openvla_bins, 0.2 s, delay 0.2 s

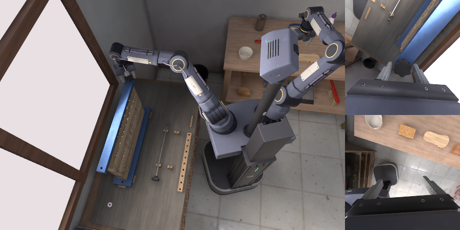R 731 -407 1384, 9 45 89, 98 -21 1, 110. L -253 -214 1366, 9 45 89, -93 36 -8, 57. Base. Camera 1517, -9 -45 -89

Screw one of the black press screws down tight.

128 128 128 128 128 128 255 128 128 128 128 128 128 80 128 128 128
